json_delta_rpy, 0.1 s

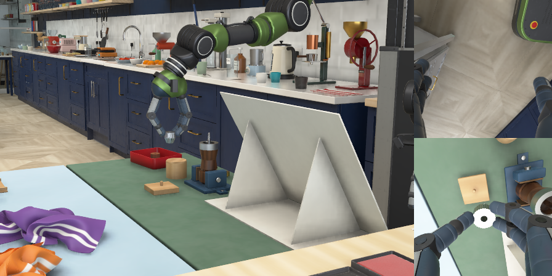R 677 -372 958, 0 0 -100, -87 49 -1, 20, tips 0 -19 145, 12 17 146, -12 18 147. L 477 221 849, 0 0 -100, -100 0 0, 126, tips 0 75 145, 12 -74 147, -12 -74 147. Base. Camera 1747 592 1204, -77 -61 -18, -62 79 0

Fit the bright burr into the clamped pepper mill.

{"right": {"position": {"x": -13.6, "y": 9.0, "z": 8.8}, "grip": 0.04}}
